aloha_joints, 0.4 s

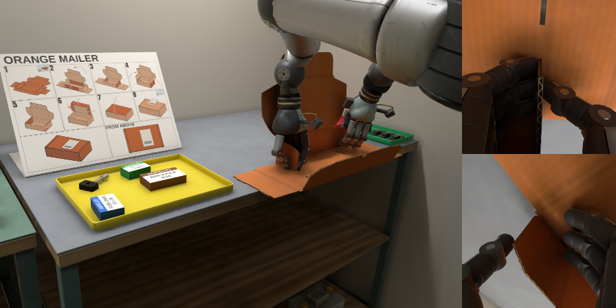R joints 103 34 -116 87 -57 -10 -12, 698 -223 43, 44 -2 -90, -81 42 -41, 49, tips 0 -34 145, 23 33 147, 0 33 147, -23 33 146. L joints 101 6 -118 63 -72 28 69, 605 58 18, -11 -3 -99, -20 98 -1, 0, tips 0 9 141, 23 -9 146, 0 -7 144, -23 -6 142. Torso joints 683. Base. Camera -157 633 367, 83 -44 -33, -45 -89 5
[1.761, 0.096, -2.067, 1.102, -1.254, 0.494, 1.210, 0.00, 0.000, 0.009, 0.141, 0.023, -0.009, 0.146, 0.000, -0.007, 0.144, -0.023, -0.006, 0.142, 1.798, 0.591, -2.021, 1.516, -1.000, -0.174, -0.216, 0.39, 0.000, -0.034, 0.145, 0.023, 0.033, 0.147, 0.000, 0.033, 0.147, -0.023, 0.033, 0.146, 0.683, 0.000, 0.000, 0.000]

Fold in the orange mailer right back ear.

[1.724, 0.066, -2.099, 1.042, -1.256, 0.532, 1.178, 0.00, 0.000, 0.004, 0.140, 0.023, -0.006, 0.144, 0.000, -0.007, 0.144, -0.023, -0.007, 0.145, 1.857, 0.706, -2.050, 1.748, -0.955, -0.142, -0.351, 0.40, 0.000, -0.035, 0.145, 0.023, 0.033, 0.147, 0.000, 0.033, 0.147, -0.023, 0.033, 0.146, 0.682, 0.000, 0.000, 0.000]
